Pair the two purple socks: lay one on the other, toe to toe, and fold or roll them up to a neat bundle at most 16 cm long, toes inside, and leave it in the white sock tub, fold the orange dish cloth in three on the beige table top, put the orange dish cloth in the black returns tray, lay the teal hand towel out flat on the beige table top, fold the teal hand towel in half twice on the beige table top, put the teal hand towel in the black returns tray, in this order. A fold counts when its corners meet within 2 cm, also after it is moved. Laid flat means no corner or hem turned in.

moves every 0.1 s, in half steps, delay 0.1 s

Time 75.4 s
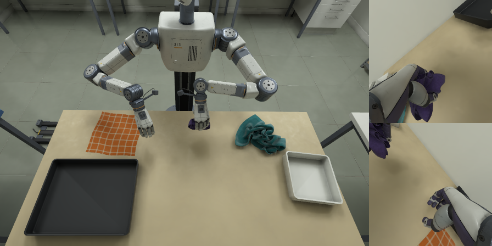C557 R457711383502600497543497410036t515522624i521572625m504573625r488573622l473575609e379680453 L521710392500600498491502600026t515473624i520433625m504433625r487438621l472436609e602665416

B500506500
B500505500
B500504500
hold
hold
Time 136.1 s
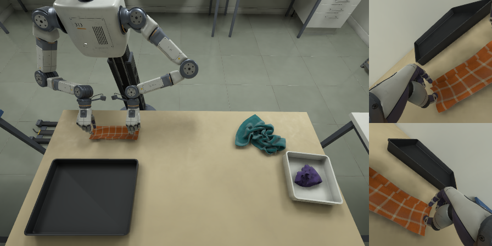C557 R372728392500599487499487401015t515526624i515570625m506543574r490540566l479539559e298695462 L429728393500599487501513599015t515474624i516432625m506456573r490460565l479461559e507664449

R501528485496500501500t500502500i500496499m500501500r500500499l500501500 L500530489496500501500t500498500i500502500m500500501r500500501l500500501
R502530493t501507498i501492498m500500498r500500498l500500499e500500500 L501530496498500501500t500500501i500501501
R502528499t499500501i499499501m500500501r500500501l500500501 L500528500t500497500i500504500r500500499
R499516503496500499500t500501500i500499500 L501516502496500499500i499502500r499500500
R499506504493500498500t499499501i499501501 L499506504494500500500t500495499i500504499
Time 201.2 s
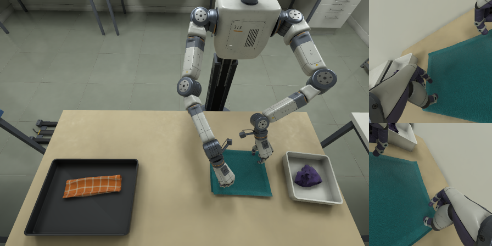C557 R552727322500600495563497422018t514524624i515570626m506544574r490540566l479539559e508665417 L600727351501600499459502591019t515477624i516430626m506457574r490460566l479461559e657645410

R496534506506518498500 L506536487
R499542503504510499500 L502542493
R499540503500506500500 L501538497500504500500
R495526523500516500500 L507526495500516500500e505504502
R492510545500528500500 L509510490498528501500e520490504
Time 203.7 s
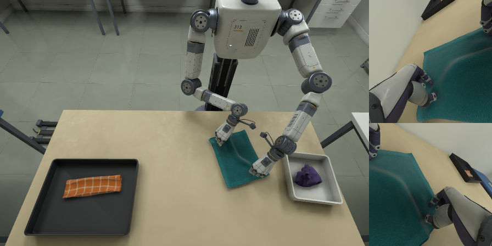C557 R560736380499600498429498429008t515532624i515567626m507544572r490540564l478539558e513697451 L595736338499600499581502558010t515471624i515436625m507457570r490459563l479460556e656652412

R529506547502538499500 L468508500500540500500m500500502r500500501
R523506536502530499500e539506510 L475508502503530501500r500500501l500500501
Lt500500501
hold
L498506501500502500500r500500501
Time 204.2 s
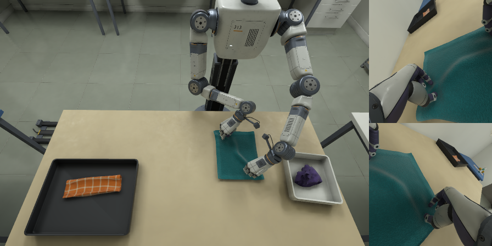C557 R565736388499600498415498448008t516532624i515567626m507543573r490541565l479539559e524699454 L590736338498600499593502537010t515472624i516436625m507457572r490459564l479460558e645657412

Rr500500501
hold
R500490500 L499492503t500499499m500499501
R500466500e508498499 L499468503
R495450504500494500500e505502507 L504450511501492502500
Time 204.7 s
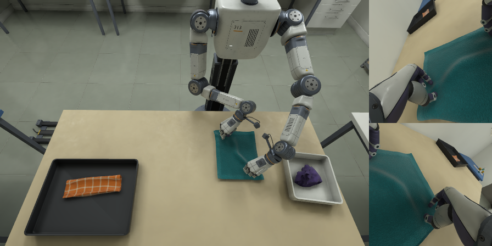C557 R565734388499600499415498448009t516531624i515567626m507543573r490541565l479539559e524699454 L590735338499600499593501536010t515471624i516435625m507457573r490459565l479460558e646656411

R489452510498482501500t500493500i500504499m499500501r500500501l500500501e485504512 L512448530501480502500t500506500i499495500m500500501r500501501l500500501e585446502
R484468514499474503500 L520466550501470502500e592438508
R481484513499470503500i500503500m500500501 L520484559499464504500i500496500e577436507
R479496514498470501500 L518496557499464504500
R482500510498474501500 L515500550501470504500e535444503
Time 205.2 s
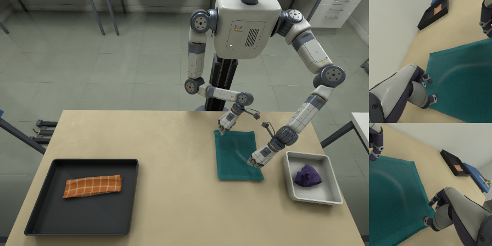C557 R561726390498600497426497433018t515524624i515570625m506543574r490541566l479539560e518700456 L594726348497600498582503557018t515476624i515430625m507456574r490460566l478460559e665643412

R484500510498476501500 L513500549503472503500e536472513
R486498509496476499500 L513500550503472503500e552520533
R487498511496474499500 L514498552501468504500e559552547
R485498512498472501500 L518498553499466503500
R484498510498470501500 L516496558497464503500
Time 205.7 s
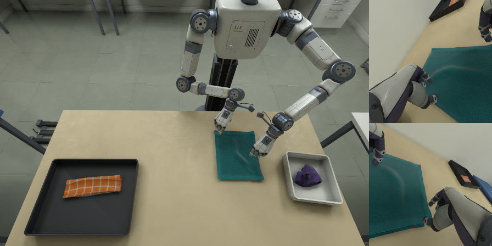C557 R557725393499600494444494417018t515524624i515570625m506543574r490541566l479539560e505700460 L598726361495600498564505576019t515477624i515430625m507456574r490460566l478460559e677640418

R484496510497468499500 L513496561497462503500
R486496509497468499500 L512496564499462503500
R488498508497468499500 L512498566499462503500
R491498505497468499500 L510498566499462503500
R491498505496468499500 L509500567498462501500e507532527
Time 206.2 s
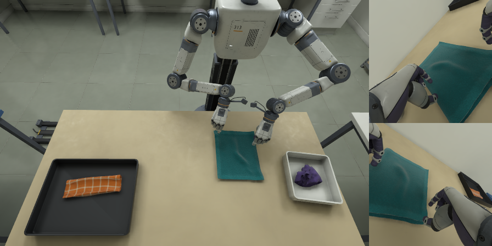C557 R554724395501600492470492405018t515524624i515570625m506543574r490541566l479539560e491697464 L601725378493600494535508593019t515477624i515430625m507456574r490460566l478460559e688653431

R491498505496468499500 L507498568498462501500e501530521
R491498505497468499500 L507498568498464501500e498532520
R492496503497470497500 L508498565498466501500e495536521
R494498502499478498500 L504498549498474501500e492528513
R496500501499490498500 L502500523
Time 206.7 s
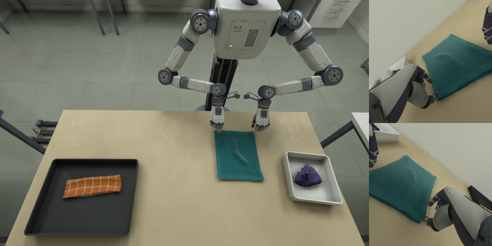C557 R552724396505599489498490401018t515524624i515570625m506543574r490541566l479539560e478692465 L603724395495599490503510599019t515477624i515430625m507456574r490460566l478460559e688662438

R498500501 L501502504500496500500
R500500500500500500500
hold
hold
R509520501499504498500 L501518496501506502500
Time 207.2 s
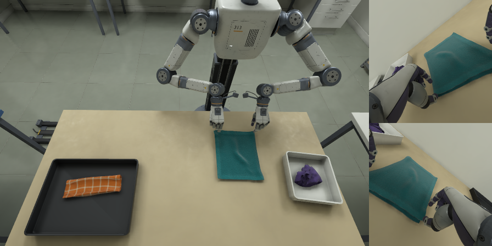C557 R552723396505599490500489401018t515524624i515570625m506543574r490541566l479539560e476690466 L604724397495599489499511599019t515477624i515430625m507456574r490460566l478460559e688664439

R517538505501508496500 L503538490501510504500
R519546506501508496500e517514513 L507548489501510504500
R514546504499508496500e514512510 L506546492499508504500
R507542502e510510511 L502540495
R503536501 L499536498
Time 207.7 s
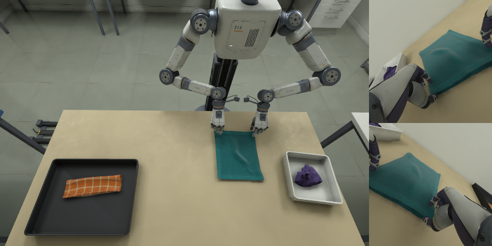C557 R555734397508599489494489401018t515524624i515570625m506543574r490541566l479539560e480694469 L604734394491599490506510599019t515477624i515430625m507456574r490460566l478460559e689666441

R500522500 L499522498
R500512500 L502512499
R499506498502500499500t500507499i500493499m500500499r500500499l500500499 L501508497t501494499i500506499m500500499r500499499
R501506496t500513497i501487497m500500497r500500497l500500497 L501508496t501487498i501513497m500500497r500500497l501500498
R500506494t501517496i502483495l501500497 L500506494t502483497i502517496
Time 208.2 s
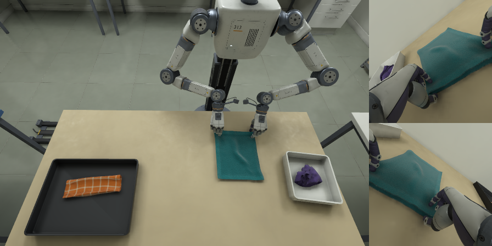C557 R555737397508599489493489401013t515527624i515568625m507543573r490541566l479539559e481694470 L604737394491599490506511599015t515474623i515432625m507456573r490460565l478460559e688667442

R501504496t501513497i502486496m500500497r500500497 L501506496t501487497m500500497r500500497l501500497
R499504496m500500497r500500497l501501497 L501504496t501491498i502509498m500500497r500500497
R499504496t500507498i501492498m500500497 Lt500492498i501508498m500500497l500500498
R498504494t500508498i501492498m500500497r500500497l500500498 L501504496i501508498m500500497r500500497l500500498
R500504494i501491498m500500497r500500497l500500498 L500506494t500491497i501509497m500500497l500500498
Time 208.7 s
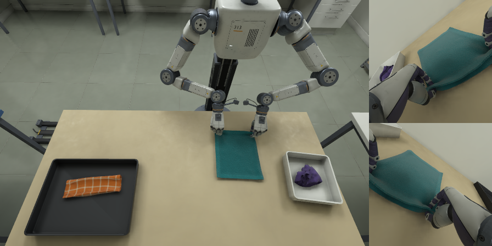C557 R555737396508599489494489401000t516537622i516557623m507543568r490540561l479540554e481694469 L604737393491599490506511599000t516463622i517443623m507456568r491460561l479460555e688667441

R499504492t501509497m500500497l500500498 L500506494t500490497i501510497m500500497r499500497l500499498
Rt501510497i502490497m500500497r500501497l500501498 L500506494m500500497r499499498l500499498
R497506492t501511497m500501498 L499506492t500489497l500499498
R499506492m500501498l500501499 L499506492i502510497m500499498r500499499l500499498
Rt500512496i501490496r499501499l500501499 Lt501488496r500499499
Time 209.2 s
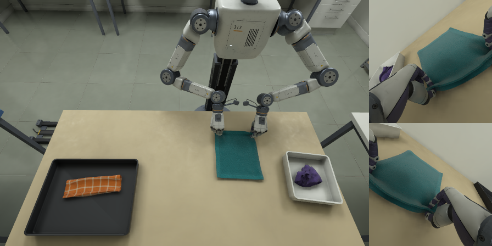C557 R555737395508599489494489401000t516537623i517556623m507544564r490541557l479541552e481694468 L604737391491599489506511599000t516463623i516444623m507456564r490459558l478459552e687667441

R498504494i501489496m500501499 L501504496i502511496r500499499
R497492491r499501499 L502494493t500487496r500499499e501488491
R497478486t501512496r500501499 L500480487r500499499
R499468484 L499468484r500498499
R499466485 L497466486t501487495i502512495
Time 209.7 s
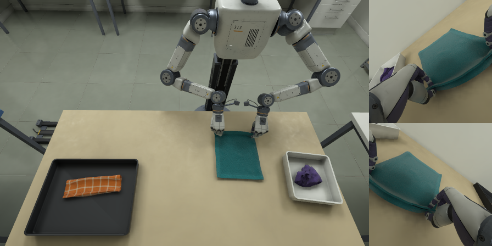C557 R555734393508599489493490401000t516537623i516556624m507545563r490542556l478542551e481694467 L604734389491599490506511599000t516463623i517444624m507455563r490458556l478458551e687665439

R499478492t501512496 L500478494
Ri502488496
hold
R500500500t501513496 L499500498
hold
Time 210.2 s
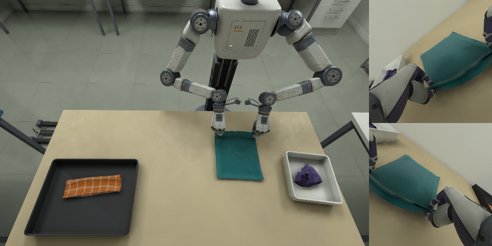C557 R555730391508599489494490401000t516537623i516556624m507545563r490543556l478542551e481693465 L604730388491599490506511599000t516463623i517444624m507455563r490457556l478458551e688663438

R501498496i502487495 L501498496
R500484475502500499500t501514495 L500484477503500501500
R499468449506498500500e508486451 L501468449506500500500
R499454424508498499500e514478430 L500454426508500499500
R499448407511498500500 L501448411510498499500
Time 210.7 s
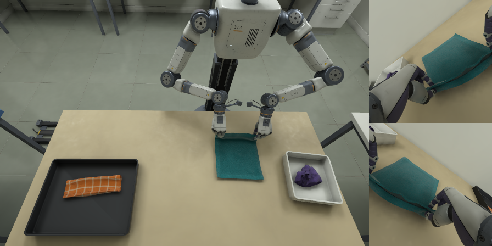C557 R555724382508599493494493400000t516538623i516556624m507545563r490543556l478542551e483691456 L604725379491599493506507600000t516463623i517444624m507455563r490457556l478458551e687659434

R499452401508498499500 L501452404510498499500e477458453
R498462397508498499500 L501462400509498501500e469462454
R497482395 L498482397e460476457
R496500391504500499500 L497502393503500501500
R495522396 L497522395502500499500
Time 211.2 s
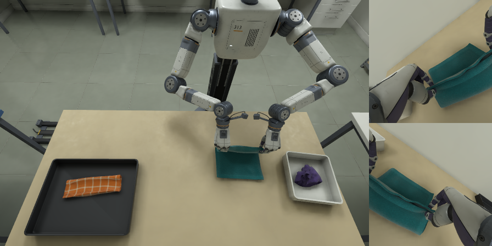C557 R554717358509600499496500400000t516537623i516556624m507545563r490543556l478542551e490684440 L604717356491600500504501600000t516463623i517445624m507455563r490457556l478458551e680652424

R495534402 L498534403
R497542425498500501500 L497542425
R499544448 L499544448
R498548465 L498548465
R498546471 L499546473
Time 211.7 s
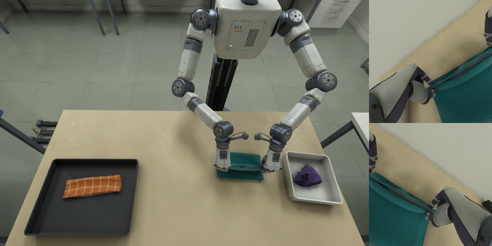C557 R554726337509600500496501400000t516537623i516556624m507545563r490543556l478542551e501680430 L603726335491600501504499600000t516463623i517445624m507455563r490457556l478458551e666654417

R499530484 L499530484
hold
hold
R499500503
hold
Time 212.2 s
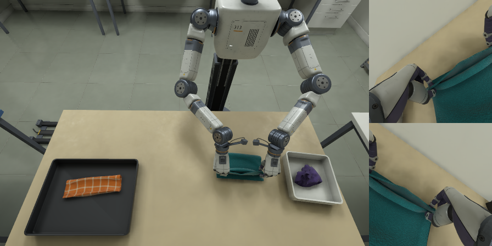C557 R554731334509600500496500400000t516537623i516556624m507545563r490543556l478542551e504680429 L603731332491600500504500600000t516463623i517445624m507455563r490457556l478458551e660657416

hold
R499502498
R499502498
hold
hold
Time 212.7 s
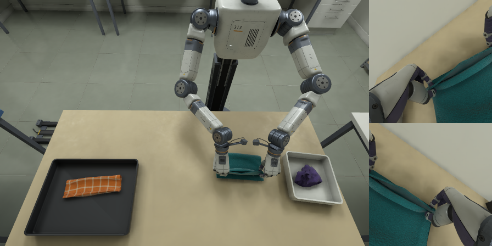C557 R553731334509600500496500400000t516537623i516556624m507545563r490543556l478542551e504680429 L603731332491600500504500600000t516463623i517445624m507455563r490457556l478458551e660657416

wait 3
Rt501513496i502488496m500500501r500500501l500500501 Lt500488496i501510496
Rt500506498i501494498m500498503r500500503l501499503 Lt500490497i501509497
Rt500497500i500503500m499498509r500498508l501498507 Lt500491497i501508497r500501501
Rt499494501i499506501m499499506r500499506l500498505 Lt500497499i501502499m500502503r500501502l501502502
Ri499506501m500500504r500499503 Lt499503500i499496501m499500506r500501505l501502505
Rt500496501m500500502r500500502l500500502 Lt499505501i499494501m499501507r500502506l501502507
Rt500496500i499503500m500500502r500500502 Lt499508501i498492501l500501506
